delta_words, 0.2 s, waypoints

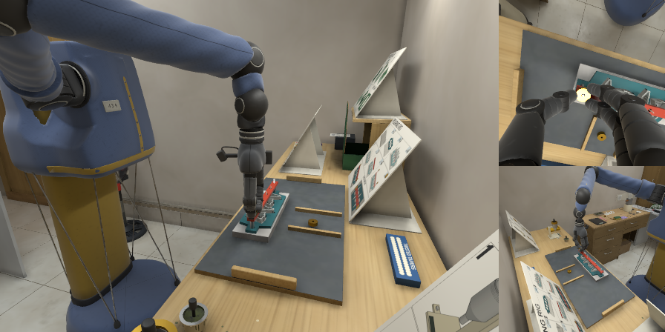R 2 329 660, -1 100 1, 10 0 99, 15, tips 0 -20 176, 15 18 178, -15 17 178. Base. Camera 428, 0 31 95, 100 2 0

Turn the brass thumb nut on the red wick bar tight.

R left 1 cw 23 close 14t500509497i500492497m500493498 B500500500
